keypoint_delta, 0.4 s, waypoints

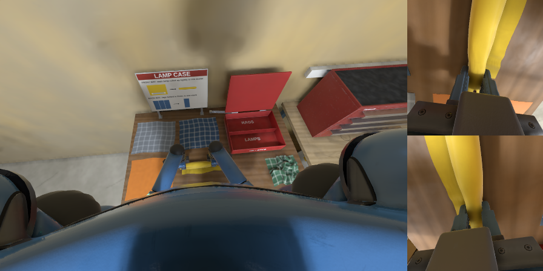R 67 888 250, 1 100 -9, -10 9 99, 24. L -131 888 230, 2 100 -9, 10 -10 -99, 24. Base. Head -6 63. Camera 920, 0 89 46, 100 0 0

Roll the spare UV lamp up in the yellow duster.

R504503463491507581492483565 L504503461492507584493483567 B500500500 E496499
